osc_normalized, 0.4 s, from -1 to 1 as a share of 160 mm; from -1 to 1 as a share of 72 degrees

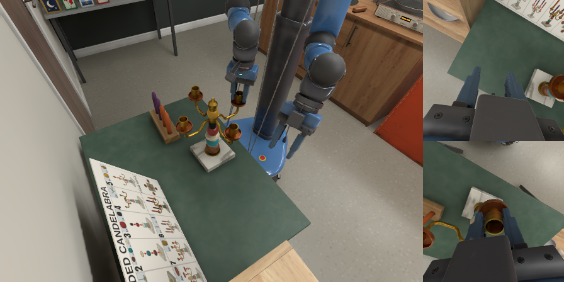R 435 147 1003, -1 0 -100, -44 90 0, 32. L 549 401 1033, 50 4 -87, 9 -100 1, 43. Base. Camera 950 536 1519, -44 -46 -77, -72 69 0

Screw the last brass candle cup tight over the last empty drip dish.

[0.000, 0.004, 0.004, -0.001, 0.001, -0.196, 0.61, 0.000, 0.000, 0.000, 0.000, 0.000, 0.000, 0.08, 0.000, 0.000, 0.000]
